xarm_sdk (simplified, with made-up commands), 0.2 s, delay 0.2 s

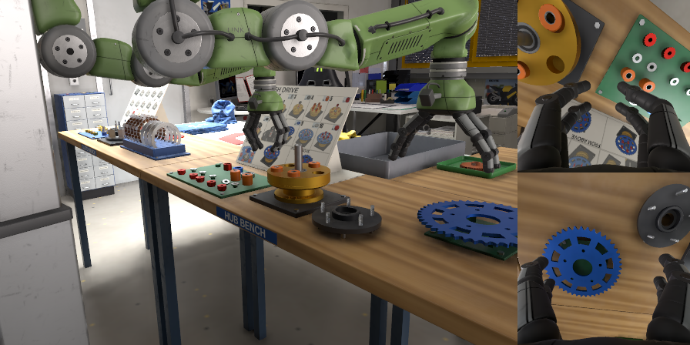R 506 -413 1002, 0 -1 -100, 0 100 -1, 126, tips 18 -85 140, 18 85 140, -18 85 140, -18 -85 140. L 558 75 971, 0 -1 -100, -31 95 -1, 38, tips 19 27 146, 18 -27 147, -18 -27 147, -18 27 147. Base. Camera -272 -695 1183, 70 67 -25, 69 -72 -3
right.set_servo_cartesian([505.6, -413.0, 1001.8, -179.7, -0.1, 180.0])
right.set_gripper_position(850)
right.move_thumb(18.4, -85.1, 139.7)
right.move_index(18.4, 85.0, 139.9)
right.move_middle(-18.4, 85.0, 139.9)
right.move_ring(-18.4, -85.0, 139.9)
left.set_servo_cartesian([557.5, 74.6, 970.7, -179.7, -0.1, -162.0])
left.set_gripper_position(255)
left.move_thumb(18.6, 26.7, 146.4)
left.move_index(18.4, -27.1, 146.7)
left.move_middle(-18.4, -27.2, 146.9)
left.move_ring(-18.4, 27.0, 146.9)
base.move(0.0, 0.0, 0.0)

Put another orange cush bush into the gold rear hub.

right.set_servo_cartesian([505.6, -413.1, 1002.1, -179.6, 0.0, 180.0])
right.move_thumb(18.4, -84.8, 139.8)
right.move_index(18.4, 85.0, 140.3)
right.move_middle(-18.4, 85.0, 140.3)
right.move_ring(-18.4, -85.0, 140.3)
left.set_servo_cartesian([546.8, 123.8, 929.9, -179.9, -0.5, -171.8])
left.set_gripper_position(254)
left.move_thumb(18.6, 27.4, 146.4)
left.move_index(18.4, -26.9, 146.7)
left.move_middle(-18.4, -26.5, 146.9)
left.move_ring(-18.4, 27.1, 146.9)
base.move(0.1, -0.1, 0.0)
